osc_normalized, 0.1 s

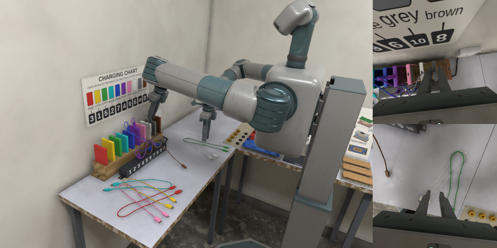R 454 -196 89, 0 0 -100, 11 -99 0, 30. L 748 -83 178, 33 0 -94, 0 -100 0, 18. Base. Camera -51 961 733, 44 -80 -41, -86 -50 6

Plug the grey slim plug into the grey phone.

[0.000, 0.000, 0.000, 0.000, 0.000, 0.000, 0.54, 0.000, 0.000, 0.000, 0.000, 0.000, 0.000, 0.72, 0.000, 0.000, 0.000]
